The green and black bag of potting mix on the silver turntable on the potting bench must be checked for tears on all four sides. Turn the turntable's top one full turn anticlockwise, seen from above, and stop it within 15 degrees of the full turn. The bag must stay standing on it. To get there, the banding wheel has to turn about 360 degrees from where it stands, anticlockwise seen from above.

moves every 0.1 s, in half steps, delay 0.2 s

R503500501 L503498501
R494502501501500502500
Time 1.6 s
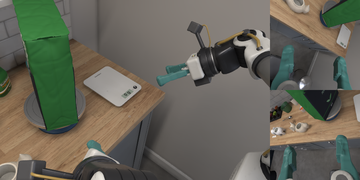C544 R525595362420558515539531587072e573556277 L485598299466576555540459582072e519570195

R480508503505500504488
R457520503514496508500
R436532502524492513476
R418546500529488517500
R411556496528488518486
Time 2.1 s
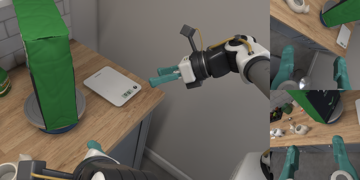C544 R519598363418554517536527589055e572557277 L485598299466576555540459582072e519571195

R411564496526490519500
R417570494523492519485
R423578493520492518500
R429584494519492519487
R432588497516494518500
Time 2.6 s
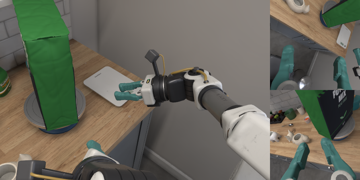C544 R497613362409537519525511596021e562563280 L485598299466576555540459582072e519571195

R439592500514496519490
R444596501511500519500
R451598504510502517500
R458600507509504518500
R463604513508506516500
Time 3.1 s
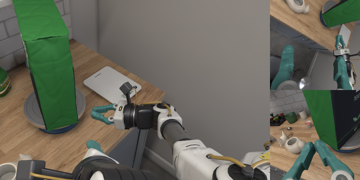C544 R480636361404520520521502598000e548585284 L485598299466576555540459582072e519570195

R470606516506510517500
R476608519505514516500
R485598518503514512500
R493582519502512511500
R497558514502510508500
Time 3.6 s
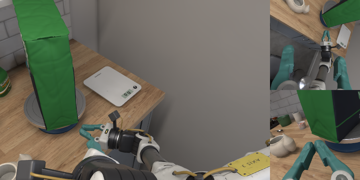C544 R470662365404505528528500596000e542609292 L485598299466576555540459582072e519570195

R501538509503506505500e498524524
R502520503e495508519
hold
R503500501
hold
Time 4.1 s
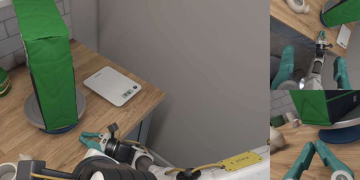C544 R469674367406500533533500594000e542619299 L485598299466576555540459582072e519571195

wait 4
R503496501
hold
hold
hold
R490498503
R478500506
R467500511
